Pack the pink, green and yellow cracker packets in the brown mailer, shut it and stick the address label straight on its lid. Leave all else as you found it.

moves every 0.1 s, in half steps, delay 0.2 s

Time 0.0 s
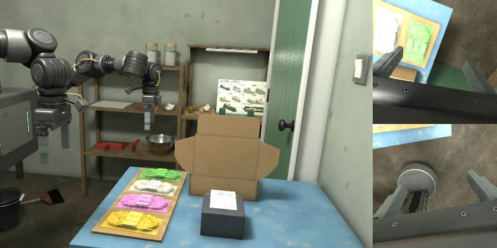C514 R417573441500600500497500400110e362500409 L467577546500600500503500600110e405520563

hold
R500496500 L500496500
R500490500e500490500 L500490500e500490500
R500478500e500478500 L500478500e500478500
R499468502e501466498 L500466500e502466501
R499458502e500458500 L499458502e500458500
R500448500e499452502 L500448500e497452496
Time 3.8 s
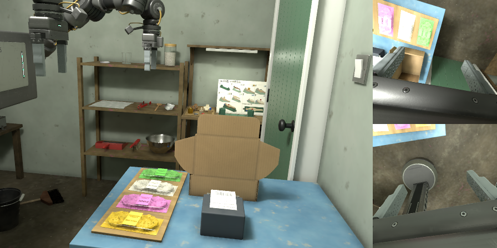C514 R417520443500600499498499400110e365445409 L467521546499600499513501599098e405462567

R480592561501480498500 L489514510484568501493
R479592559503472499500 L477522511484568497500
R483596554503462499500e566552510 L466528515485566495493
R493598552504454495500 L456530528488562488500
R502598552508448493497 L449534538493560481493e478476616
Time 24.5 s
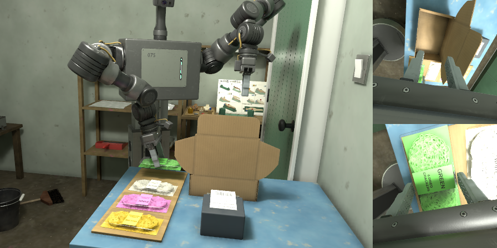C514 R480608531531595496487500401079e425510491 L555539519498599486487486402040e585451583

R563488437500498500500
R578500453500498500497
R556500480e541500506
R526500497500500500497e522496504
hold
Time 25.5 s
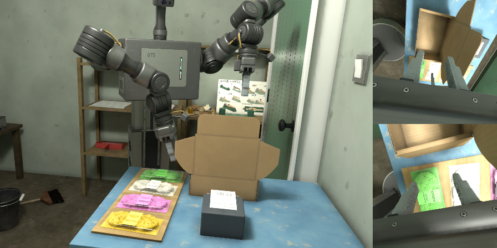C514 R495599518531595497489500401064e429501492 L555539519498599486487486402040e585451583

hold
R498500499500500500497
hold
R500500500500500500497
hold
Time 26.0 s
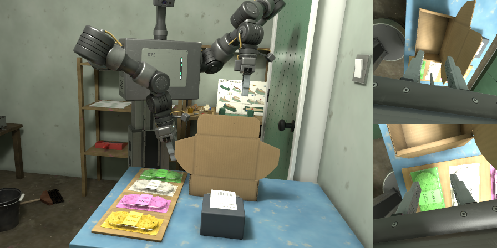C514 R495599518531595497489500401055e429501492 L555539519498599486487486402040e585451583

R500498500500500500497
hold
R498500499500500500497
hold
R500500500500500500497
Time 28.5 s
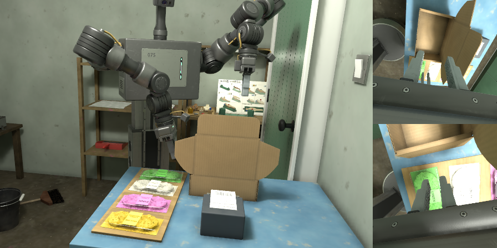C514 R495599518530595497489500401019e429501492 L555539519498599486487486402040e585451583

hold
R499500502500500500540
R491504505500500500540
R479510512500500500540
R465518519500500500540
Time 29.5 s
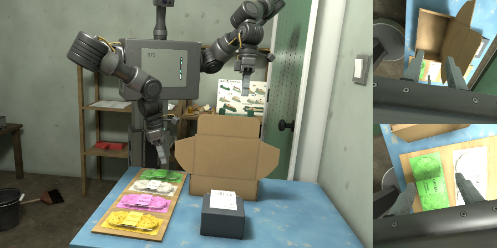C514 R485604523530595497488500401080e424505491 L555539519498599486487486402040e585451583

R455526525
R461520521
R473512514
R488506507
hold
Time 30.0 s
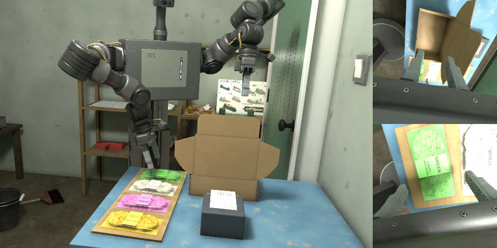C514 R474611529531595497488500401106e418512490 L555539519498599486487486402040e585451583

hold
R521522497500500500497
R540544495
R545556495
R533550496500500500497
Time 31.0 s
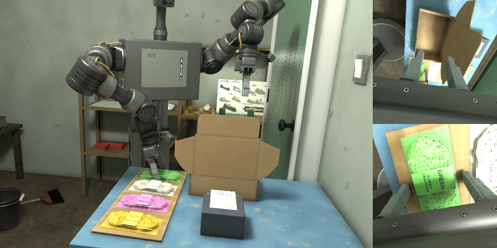C514 R481622529530595496488500401097e423524491 L555539519498599486487486402040e585451583

R500500500500502500497
hold
R498500499500500500497
R500500500
R500500500500500500497e503494499
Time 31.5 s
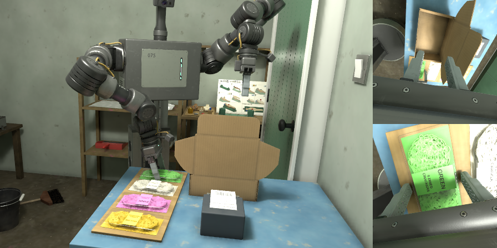C514 R481622529530595496488500401088e423524491 L555539519498599486487486402040e585451583

hold
R500500500500500500497
R500500500
R500500500500500500497
hold
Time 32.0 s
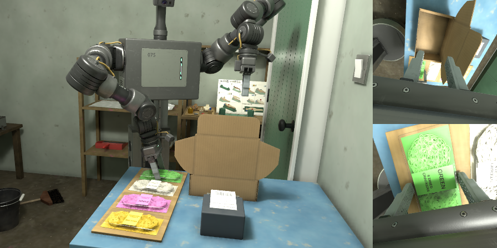C514 R481622529530595496488500401082e423523491 L555539519498599486487486402040e585451583

hold
R500500500500500500497
hold
R500496500
R500468500
R500434500
R503406499500500500497
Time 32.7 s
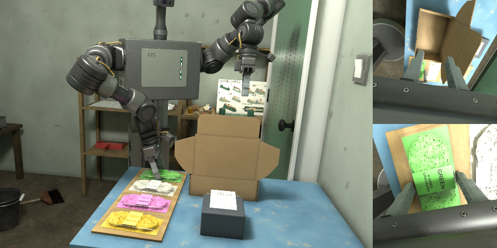C514 R481622529530595496488500401079e423523491 L555539519498599486487486402040e585451583

R505396494e510392503
R521416470500498500500
R540446448
R569478444500498500500
R592492455
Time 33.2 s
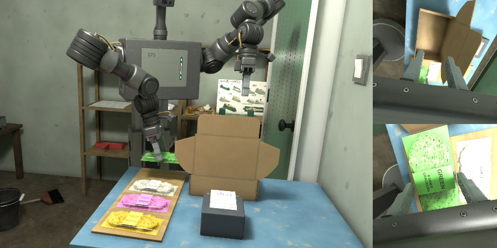C514 R484601525530595496488500401078e424504491 L555539519498599486487486402040e585451583

R613500472
R621500483e592500522
R623498488
R620498486
R620498486
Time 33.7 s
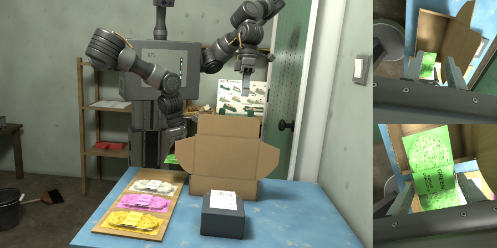C514 R508600517530595497489500401078e437502494 L555539519498599486487486402040e585451583

R618500485e595510543
R611500486
R596500490
R560500495
hold
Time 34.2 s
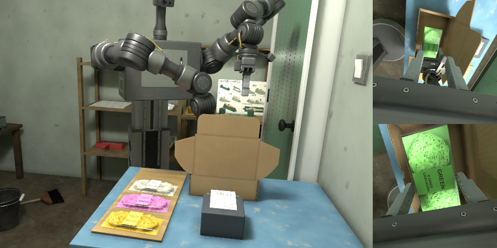C514 R537599513530595497489500401078e460504504 L555539519498599486487486402040e585451583

hold
R496500498
hold
R502510501
R502530501
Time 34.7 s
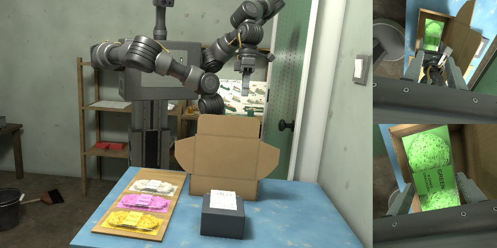C514 R542599513530595497489500401078e466506507 L555539519498599486487486402040e585451583

R500554500
R498576499
R498582499e510562507
R498582499e511562510
R502566501e505556509
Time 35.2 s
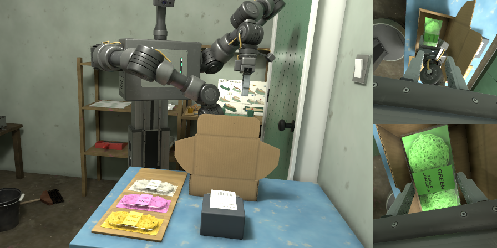C514 R542611513530595497489500401078e467513508 L555539519498599486487486402040e585451583

R502544501e502548505
R500522500500502500516
R498508499
hold
hold
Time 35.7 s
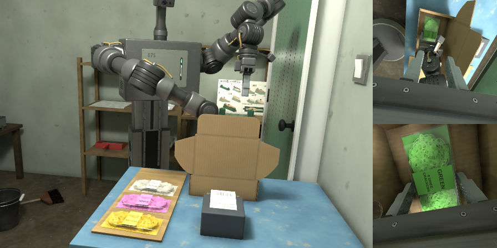C514 R542623513530595496489500401085e468525509 L555539519498599486487486402040e585451583

R500500500
hold
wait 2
R500470500
R500438500
R500406500
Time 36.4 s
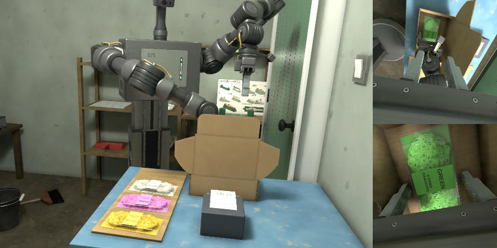C514 R542624513530595496488500401094e468526510 L555539519498599486487486402040e585451583

R495396502
R470408503e465428476 Le501500498
R439436506500500500503e447440468
R408470511
R389490514500500500505
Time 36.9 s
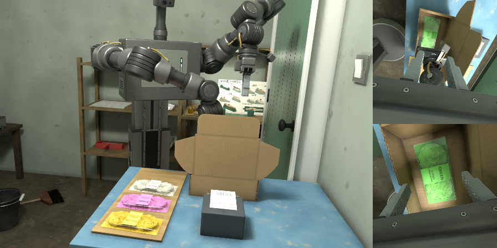C514 R540603513530595496488500401094e464512506 L555539519498599486487486402040e585451583

R378500515
R376502514502498501503e405492463
R378500515e402490469
R380500516e404492474
R381502512e399498479
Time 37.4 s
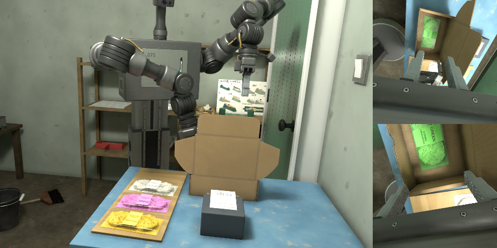C514 R514599516531595496489499401102e443506495 L555539519498599486487486402040e585451583

R386504501500500500503e397498484
R397510484
R412512462500502500500
R428520437
R441524414
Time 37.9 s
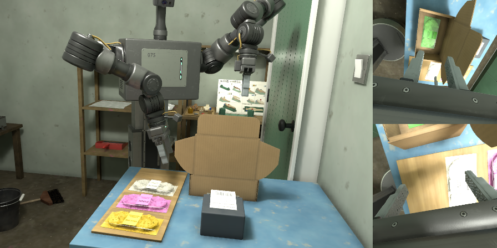C514 R486600517531595496489500401105e418506490 L555539519498599486487486402040e585451583

R450526401502502501500
R453528393e438512508
R458528389500502500500e455508507
R460528390497502501500
R463524405
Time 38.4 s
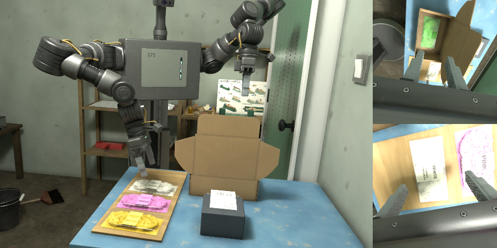C514 R471606497531595497487501401105e396510491 L555539519498599486487486402040e585451583

R469522425500502500500
R484510455
R493504481
hold
hold
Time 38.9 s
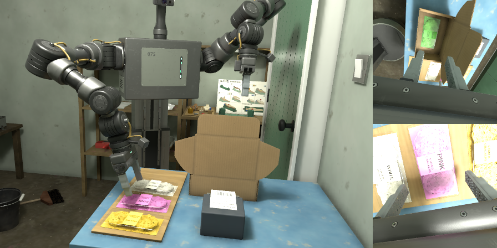C514 R463611475531595496486501401105e391513492 L555539519498599486487486402040e585451582

hold
hold
R521522497500500500497
R540542495
R546554496
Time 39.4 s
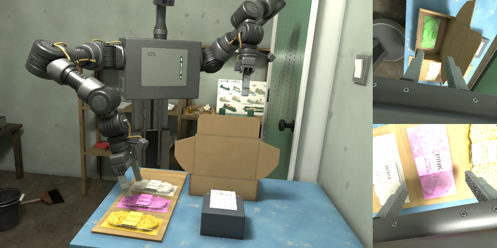C514 R463611475531595496486500401105e391513492 L555539519498599486487486402040e585450582

R534548494498502499497
R517532497
R503516499500500500497
hold
R499500502500500500497
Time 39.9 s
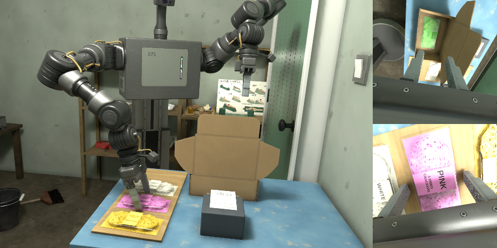C514 R472622474531595496486500401099e400521491 L556539519498599486487486402040e585450582

hold
R502500501500500500497
R500500500
R498500499500500500497
hold
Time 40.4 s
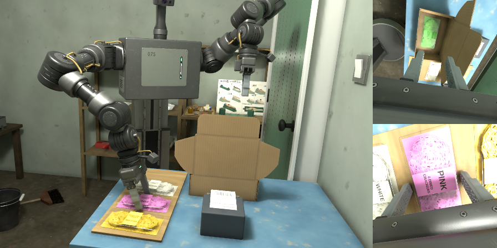C514 R472622474531595496486500401090e401521491 L555539519498599486487486402040e585450582

R500500500500500500497
hold
R502500501500500500497
hold
R500498500500500500497
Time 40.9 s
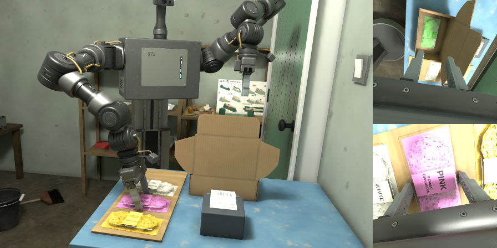C514 R471622474531595496486500401084e401521491 L555539519498599486487486402040e585450582

hold
hold
R499500502500500500497
hold
hold
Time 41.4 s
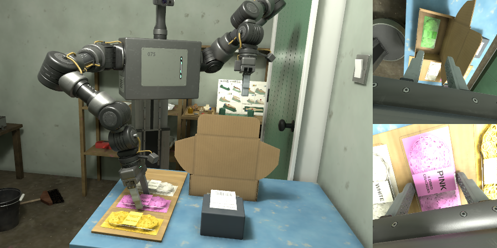C514 R471622474530595496486500401080e401521491 L555539519498599486487486402040e585450582

hold
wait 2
R500472500e499474497
R500446504
R503430526
R505436555
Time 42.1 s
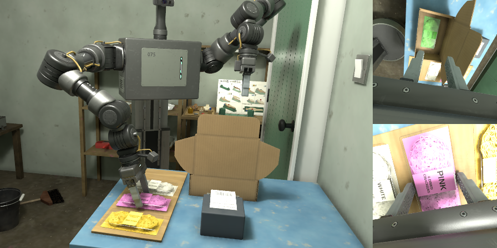C514 R471619474531595496486500401079e401520491 L555539519498599486487486402040e585451582

R506450585500498500500
R505464602e497476501
R506470612500496500500e504478500
R508472613e519480498
R513474608
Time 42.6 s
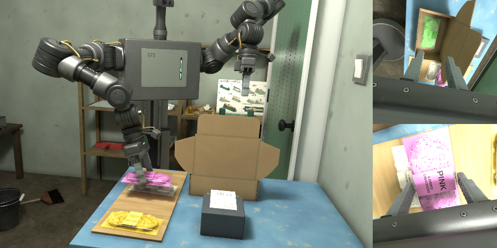C514 R472607491531595496486500401079e397511491 L555539519498599486487486402040e585451583

R519476600
R535478583500498500500
R551482564
R573488537
R592494517502498501500e599488505
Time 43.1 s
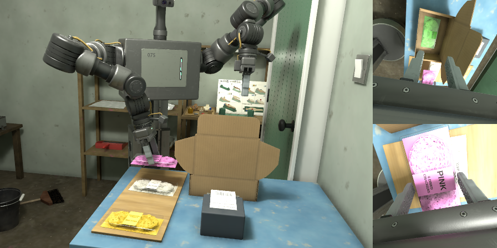C514 R477601515531595496488499401079e406507490 L555539519498599486487486402040e585451583

R605498499
R613498490
R614500488
R615500486
R615500486e593504529
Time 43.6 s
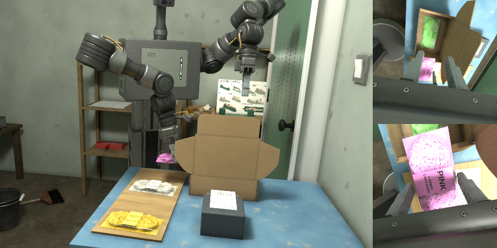C514 R501600518530595497489500401079e430506492 L555539519498599486487486402040e585451583

R615498486e595504534
R615498486e592502540
R611500486
R595500488
R576496490
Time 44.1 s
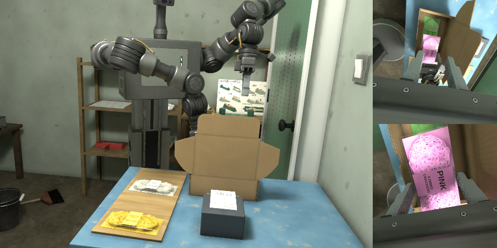C514 R530600515530595497489500401079e453507500 L555539519498599486487486402040e585450582

R543498494
R517500497
R501500498
hold
hold
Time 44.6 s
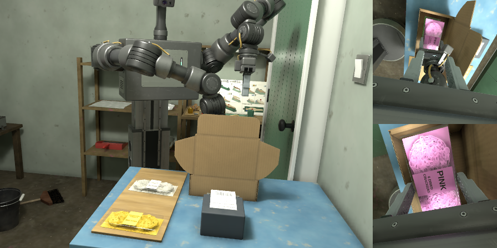C514 R543600513530595497489500401079e466509507 L555539519498599486487486402040e585451583

hold
R500532500
R500564500
R497586501
R500582500e506554510
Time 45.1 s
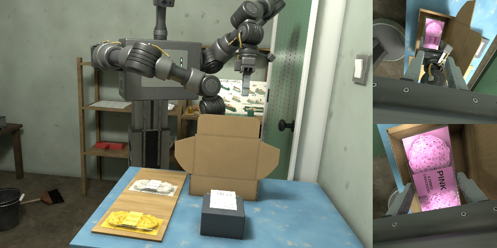C514 R543603513530595497489500401079e466510507 L555539519498599486487486402040e585451583

R497564501e509540509
R500540500498500499515
R500518500
R500506500
hold
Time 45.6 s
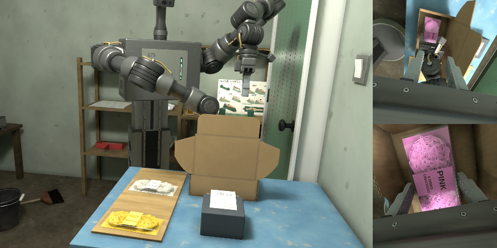C514 R543619513530595496489500401085e468522509 L555539519498599486487486402040e585451583

hold
hold
R500470500
R499438502
R494410499
R483406503e477428483
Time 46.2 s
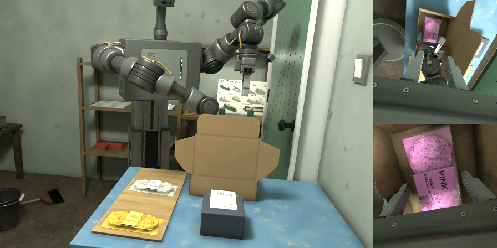C514 R543618513531595496489500401094e468522509 L555539519498599486487486402040e585451583

R451426505e456436472
R417460511502500501504
R390488512
R381496512502500501506
R376502514e404492461
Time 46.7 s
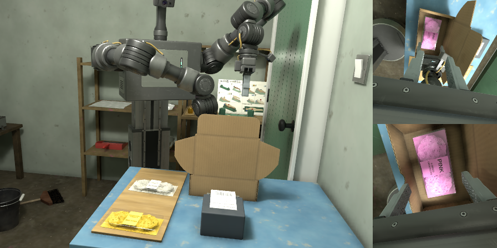C514 R534600514531595496489499401094e459508503 L556539519498599486487486402040e585451583

R377502517500500500503e403488467
R379500517
R380502514
R385502505
R392504490501500503503
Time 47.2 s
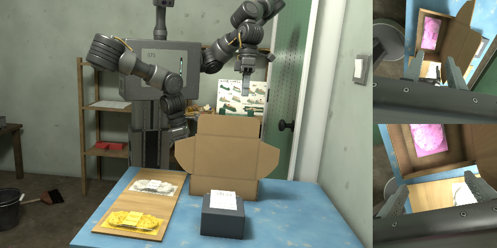C514 R505600517531595496489500401103e435506493 L555539519498599486487486402040e585451583

R406506469502502501500
R426510447e399502498
R442514421500502500500
R454516401499502502500
R462518389499504502500
